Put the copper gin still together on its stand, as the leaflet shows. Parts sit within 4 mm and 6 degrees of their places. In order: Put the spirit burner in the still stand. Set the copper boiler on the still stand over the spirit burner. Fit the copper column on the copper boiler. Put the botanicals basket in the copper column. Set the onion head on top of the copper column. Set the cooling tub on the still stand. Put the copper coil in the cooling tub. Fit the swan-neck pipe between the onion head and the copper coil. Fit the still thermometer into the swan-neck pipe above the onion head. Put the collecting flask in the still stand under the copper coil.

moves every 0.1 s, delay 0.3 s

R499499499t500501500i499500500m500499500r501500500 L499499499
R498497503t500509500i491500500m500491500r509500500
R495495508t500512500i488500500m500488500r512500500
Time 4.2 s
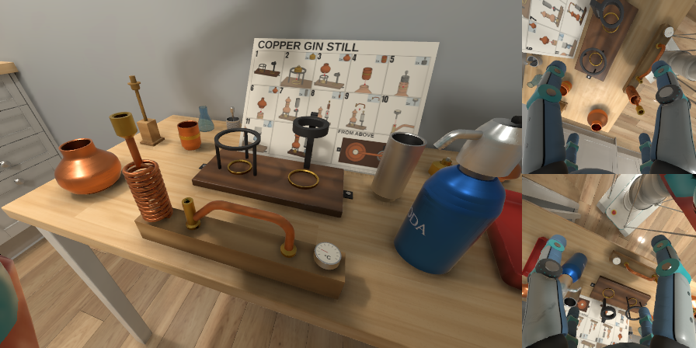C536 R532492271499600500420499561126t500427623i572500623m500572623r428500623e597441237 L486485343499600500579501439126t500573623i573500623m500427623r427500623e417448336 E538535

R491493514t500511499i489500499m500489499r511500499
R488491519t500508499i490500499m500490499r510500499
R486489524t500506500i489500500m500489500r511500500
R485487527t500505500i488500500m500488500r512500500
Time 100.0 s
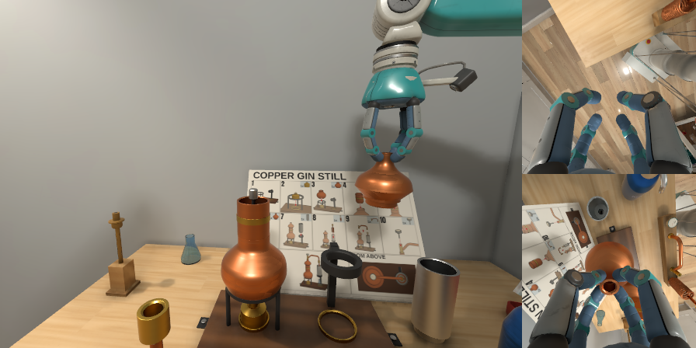C509 R548505340500600501408500460018t500486623i515500623m500517622r484500622e616464307 L415501279499600500597501524032t500523623i522500623m500477623r477500623e371462225 E476509

R451485499500488501500i480502488m499482490r517502491e456490516
R451484499500487500500i480502488m499482490r517502491e455483511
R451485500500488500500i480502489m499482490r517502491e455485508
R452488500500489501500i480502489m499482490r517502491e455485505
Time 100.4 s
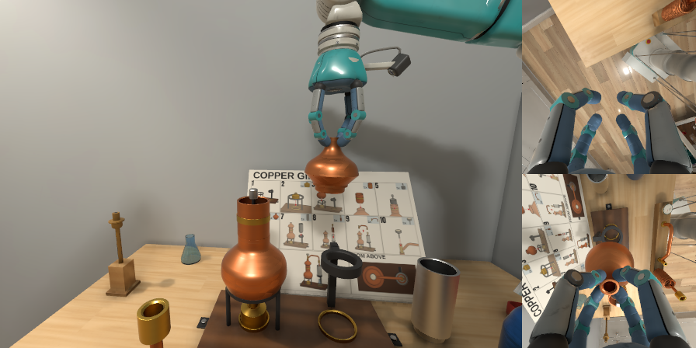C509 R526499339500600500417500444018t500486623i515500623m500517622r484500622e597465319 L415501279499600500597501524032t500523623i522500623m500477623r477500623e371462225 E476509

R455493500501490501500i480502489m499482490r517502491e458488502
R466504500i480502489m499482490r517502491
R479515499i480502489m499482490r517502491
R491517500500500500500i480502489m499482490r517502491
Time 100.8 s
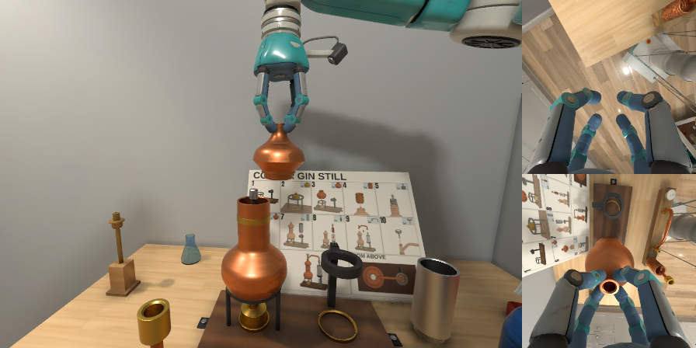C509 R505494339500600500429500430018t500486623i515500623m500517622r484500623e577458323 L415501279499600500597501524032t500523623i522500623m500477623r477500623e371462225 E476509

R499514500i480502488m499482490r517502491
R501507499i480502489m499482491r517503492
Ri480503489m499482491r517503492
Ri480503489m499482490r517503491
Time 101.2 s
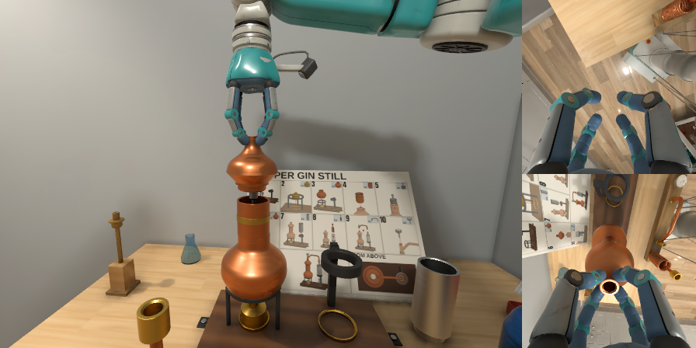C509 R496500340500600500431500428018t500486623i515500623m500517622r484500622e567459324 L415501279499600500597501524032t500523623i522500623m500477623r477500623e371462225 E476509

Ri480503489m499481490r517503491
Ri480503489m499481490r517503491
Ri480503489m499482490r517503491
R501498498i480503489m499482490r517503491
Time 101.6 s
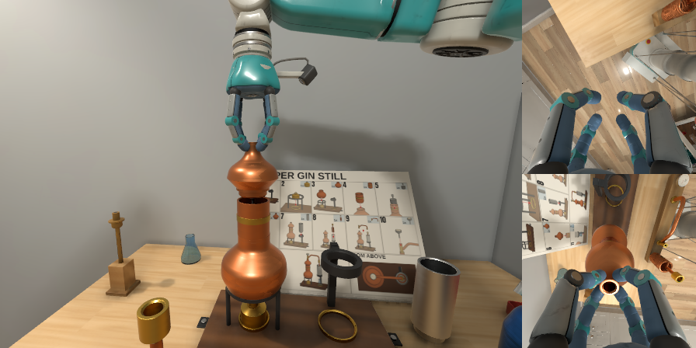C509 R496501340500600500431500428018t500486623i515500623m500517622r484500623e567460324 L415501279499600500597501524032t500523623i522500623m500477623r477500623e371462225 E476509

Ri480503489m499481490r517503491
Ri480503489m498481490r517503491
Ri480503489m498481490r517503491
Ri480503489m498481490r517503491
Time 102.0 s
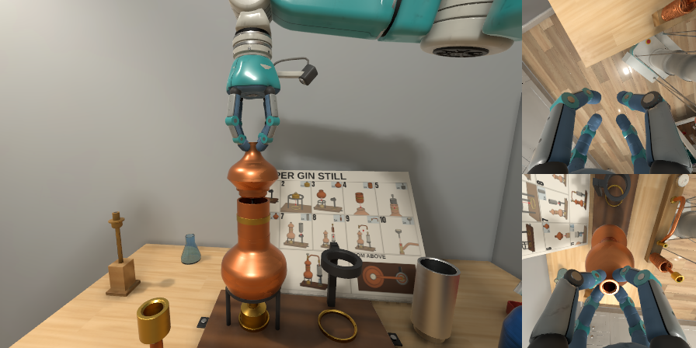C509 R496501339500600500431500428018t500486623i515500623m500517622r484500623e567460324 L415501279499600500597501524032t500523623i522500623m500477623r477500623e371462225 E476509

Ri480503489m498481490r517503491
R501499499501500500500i480503489m498481490r517503491
R501501498503500500500i480503489m498481490r517503491
R501502498504500500500i480503489m498481490r517503491
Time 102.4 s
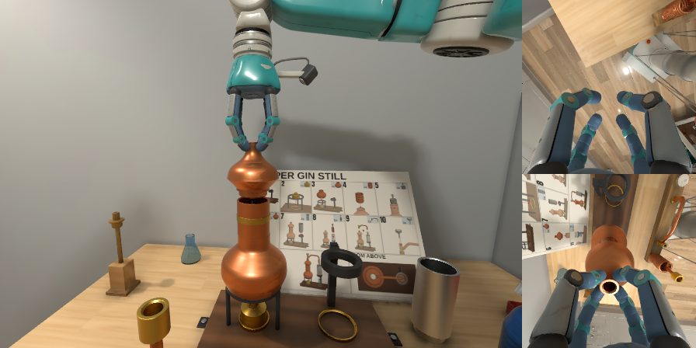C509 R497501339500600500431500428018t500486623i515500623m500517622r484500623e567460324 L415501279499600500597501524032t500523623i522500623m500477623r477500623e371462225 E476509

R500503498i480503489m498481490r517503491
R500503499i480503489m498481490r517503491
R500503499i480503489m498481490r517503491
R501503499i480503489m498481490r517503491
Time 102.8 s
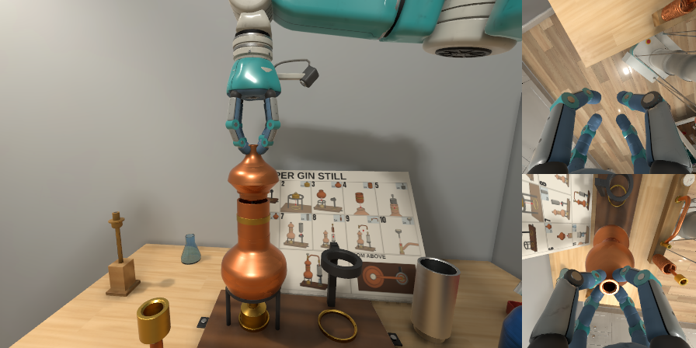C509 R497503339500600504431503428018t500486623i515500623m500517622r484500623e568460324 L415501279499600500597501524032t500523623i522500623m500477623r477500623e371462225 E476509

R501503499i481503489m498481490r517503491
R500503499i481503489m498481490r517504491
R500503499i481503489m498481490r517504491
R500502499i481503489m498481490r517504491
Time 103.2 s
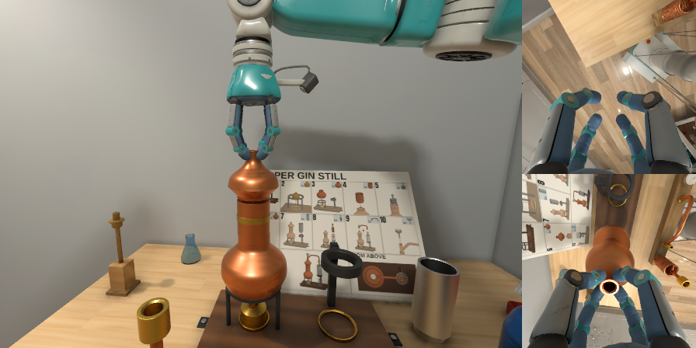C509 R497505339500600504431503428018t500486623i515500623m500517622r484500623e568461324 L415501279499600500597501524032t500523623i522500623m500477623r477500623e371462225 E476509

Ri481504490m498481490r517504491
R501498499i481504490m498481490r517504491
Ri481504490m498481490r517504491
Ri481504490m498481490r517504491
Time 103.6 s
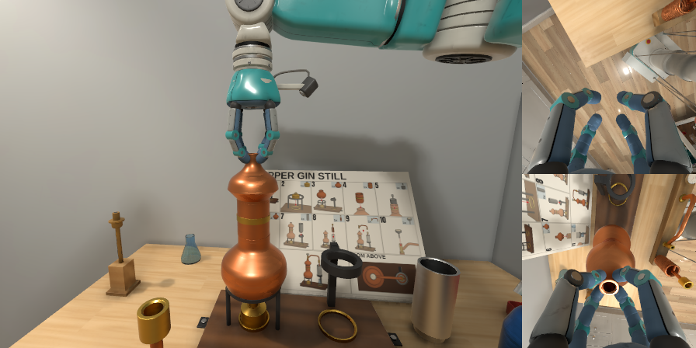C509 R496506339500600504431503428018t500486623i515500623m500517622r484500623e568462325 L415501279499600500597501524032t500523623i522500623m500477623r477500623e371462225 E476509

Ri481504490m498481490r517504491
Ri481504490m498481490r517504491
Ri481504490m498481490r517504491
Rt500508496i489502495m499489495r510502495
Rt500501500i499500500m500499500r501500500
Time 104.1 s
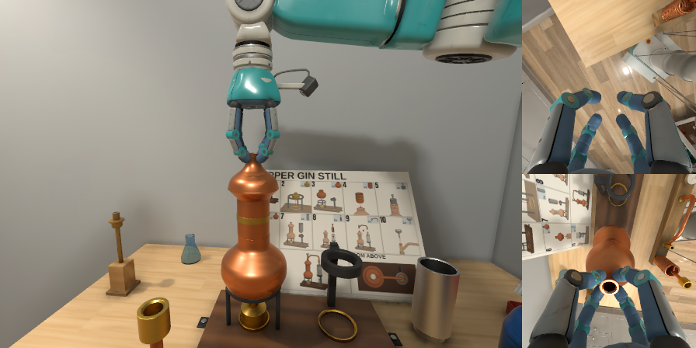C509 R497506339500600504431503428018t500486623i515500623m500517622r484500623e568462325 L415501279499600500597501524032t500523623i522500623m500477623r477500623e371462225 E476509

Rt500499500i501500500m500501500r499500500
Rt500498500i502500500m500502500r498500500
Rt500497499i503500499m500503499r497500499
Rt500492500i507500500m500507500r493500500
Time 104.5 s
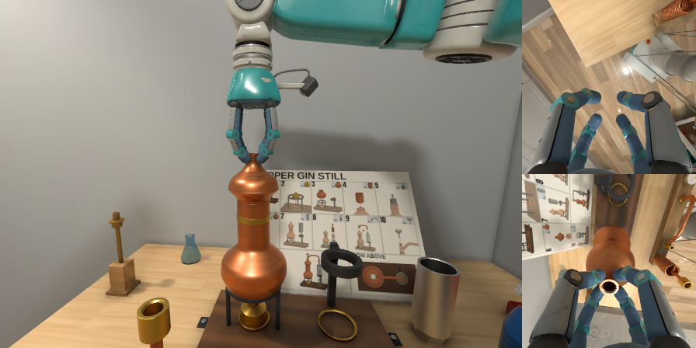C509 R497506339500600504431503428020t500484624i516500623m500518623r483500623e568462325 L415501279499600500597501524032t500523623i522500623m500477623r477500623e371462225 E476509

Rt500490500i510500500m500510501r490500500
Rm500507501r493500500
hold
hold
hold
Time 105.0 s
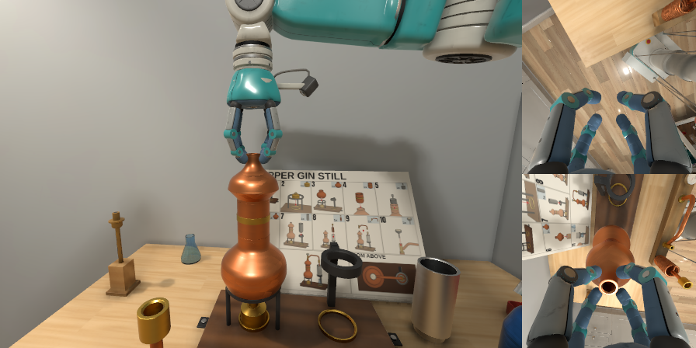C509 R497506339500600504431503428034t500476623i523500623m500524623r476500623e568462325 L415501279499600500597501524032t500523623i522500623m500477623r477500623e371462225 E476509

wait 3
R500495499
R500488499
R500482498
R501480498
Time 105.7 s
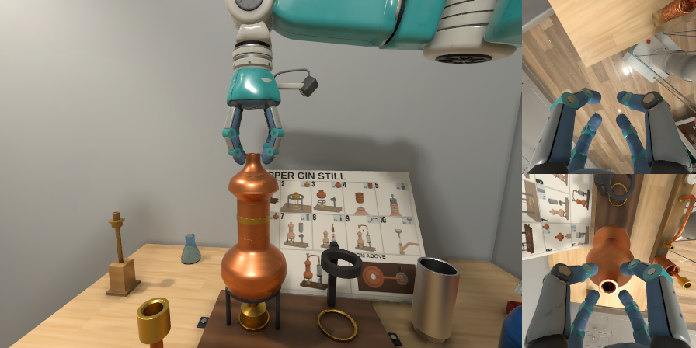C509 R497506339500600504431503428042t500472623i528500623m500527623r473500623e568462325 L415501279499600500597501524032t500523623i522500623m500477623r477500623e371462225 E476509

R501484499
hold
R500497499
hold
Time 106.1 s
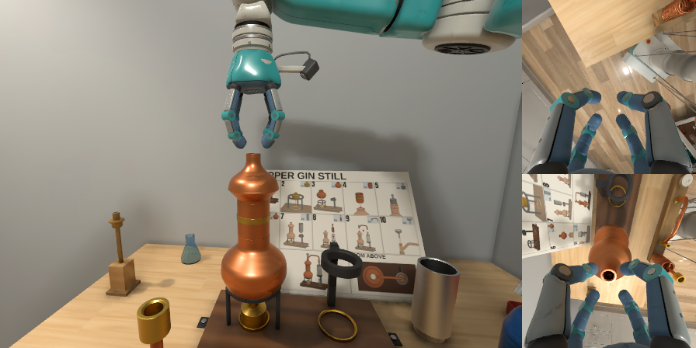C509 R497499339500600504431503428042t500472623i528500623m500527623r473500623e568459324 L415501279499600500597501524032t500523623i522500623m500477623r477500623e371462225 E476509

hold
R501497499 L501497499
R500493499e498501501 L501493499e500499501
R500486499e497499502 L500487499e500495502
R500481499e497494502 L500481499e500490502
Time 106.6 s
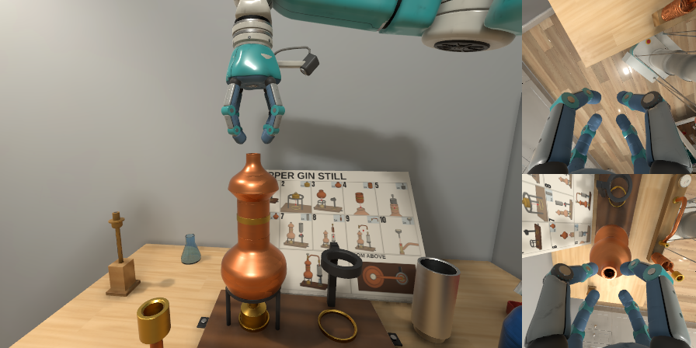C509 R497498339500600504431503428042t500472623i528500623m500527623r473500623e567459324 L415501279499600500597501524032t500523623i522500623m500477623r477500623e371462225 E476509

R501476499e497490501 L500476499e500485502
R501474499e496487501 L501473499e501483502
R501474499e497485500 L501474499e501482502
R500479499e497486500 L500479499e500484501
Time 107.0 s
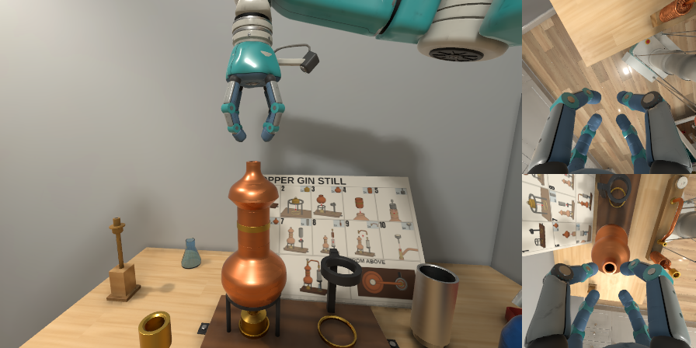C509 R496497339500600504431503428042t500472623i528500623m500527623r473500623e566462324 L415501279499600500597501524032t500523623i522500623m500477623r477500623e371464225 E476509

R500480499e498486500 L500480499e500484500
R501481499e498487500 L501481499e500485501
R501482499e498487500 L501481499e500485501
R500482499e498487500 L501481499e499485500
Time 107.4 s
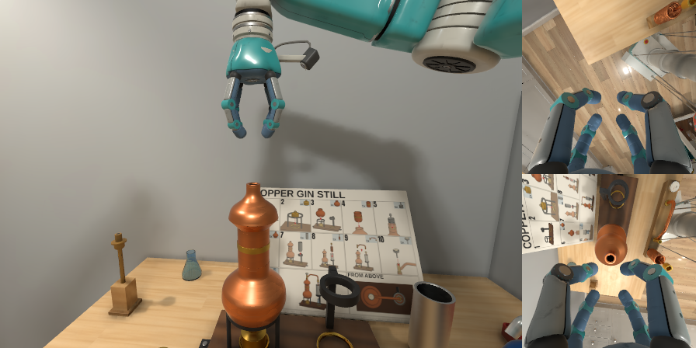C509 R496496339500600504431503428042t500472623i528500623m500527623r473500623e565465325 L415499279499600500597501524032t500523623i522500623m500477623r477500623e371466226 E476509

R500480499e498486500 L500481499e500484500
R500482499e498487500 L500483499e500486500
R501484499e498489500 L500484499e500488501
R501485499e498489501 L501484499e500488501
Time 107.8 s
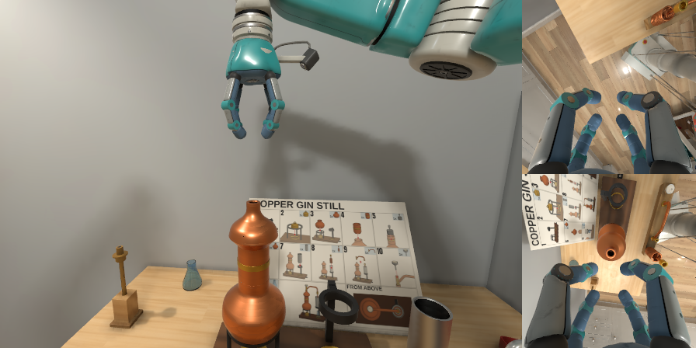C509 R497496339500600504431503428042t500472623i528500623m500527623r473500623e565467325 L415499279499600500597501524032t500523623i522500623m500477623r477500623e371467226 E476509

R500481499e498487501 L501481499e500485501
R500478499e497485500 L501478499e500482501
R501480499e498487500 L500481499e500484501
R501485499e498490501 L500485499e499487500
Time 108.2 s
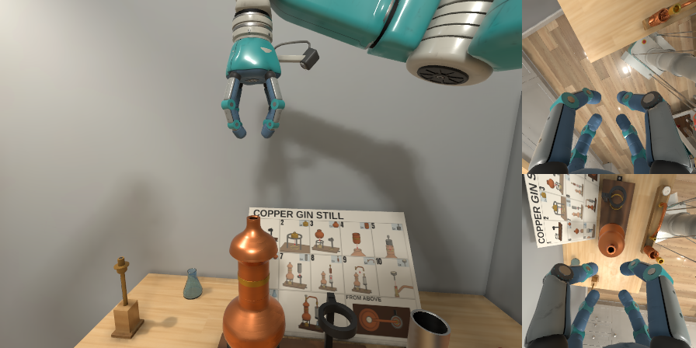C509 R497496339500600504431503428042t500472623i528500623m500527623r473500623e564468325 L415499279499600500597501525032t500523623i522500623m500477623r477500623e371468227 E476509

R500491499e498494501 L500491499e499492500
Re498500500 Le499499500
hold
hold
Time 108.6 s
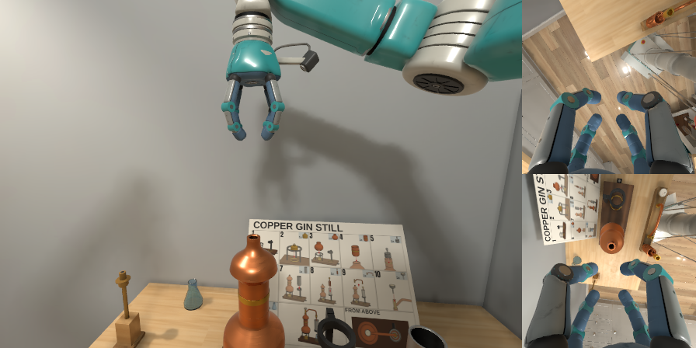C509 R497498340500600504431503428042t500472623i528500623m500527623r473500623e563472325 L415501279499600500597501524032t500523623i522500623m500477623r477500623e371470227 E476509

hold
hold
E494507
L501498499 E478529
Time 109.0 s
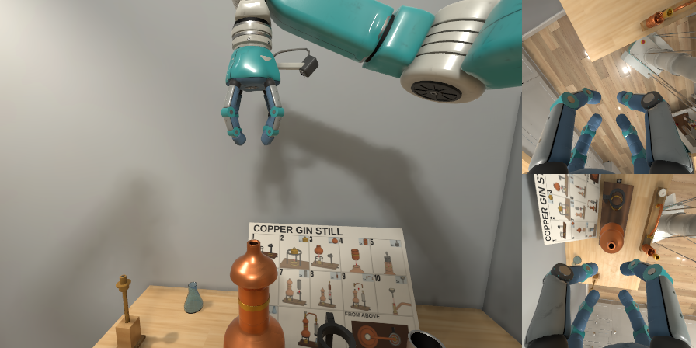C509 R496499339500600504431503428042t500472623i528500623m500527623r473500623e563473325 L415502279499600500597501524032t500523623i522500623m500477623r477500623e371471227 E476509

E457557
E442576
E444574
E461551
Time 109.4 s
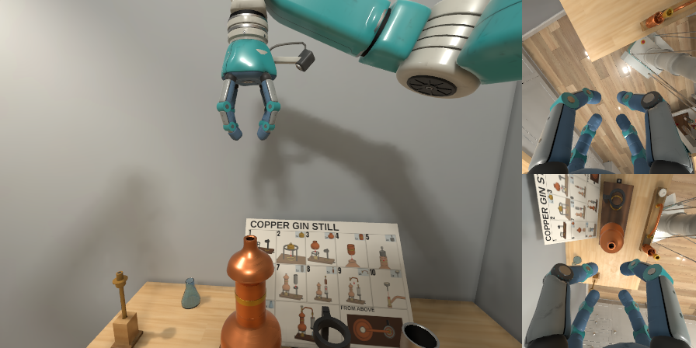C511 R493498339500600504433503426042t500472623i528500623m500527623r473500623e560472327 L413501277499600500596501527032t500523623i522500623m500477623r477500623e371470224 E474511

hold
hold
hold
hold
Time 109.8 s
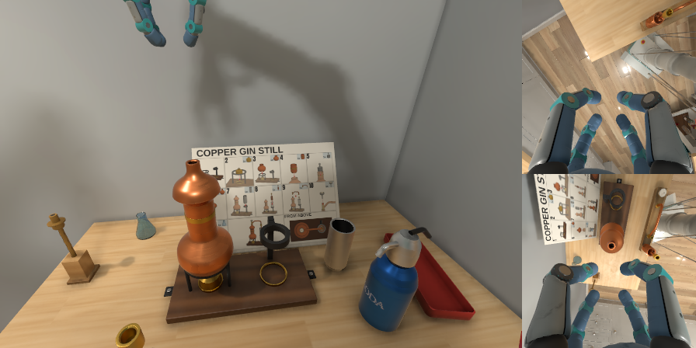C528 R468491335499600504451503413042t500472623i528500623m500527623r473500623e536466338 L405494256499600500588501548032t500523623i522500623m500477623r477500623e376463195 E462528

hold
hold
R506504500t500496500i504500500m500504500r496500500e509498503
R513510502t500488500i512500500m500513500r487500500e516495505
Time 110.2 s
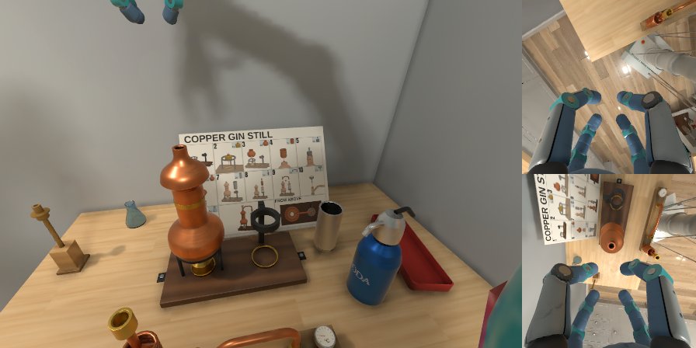C531 R465490335499600504454503411042t500472623i528500623m500527623r473500623e533465339 L404493254499600500586501551032t500523623i522500623m500477623r477500623e377463192 E460530

R520516504t500480500i520500500m500520500r480500500e525496507
R524521505t500483500i517500500m500518500r482500500e530495507
R528525506e536498507
R533530507499500499500i505500500e536508506
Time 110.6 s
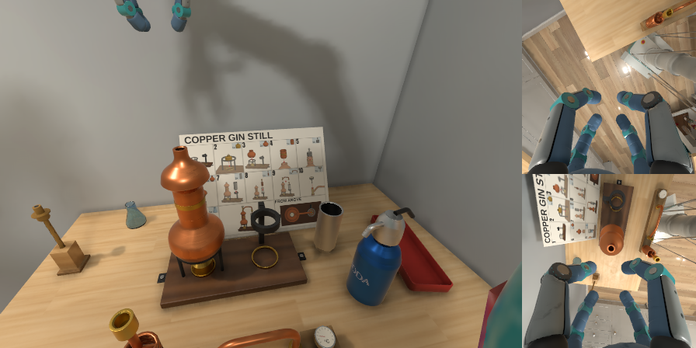C530 R468493335499600504454503411051t500468623i532500623m500532623r468500623e537464340 L404493254499600500586501551032t500523623i522500623m500477623r477500623e377463192 E460530

R535532508
R535533508
R534533508
R534532508
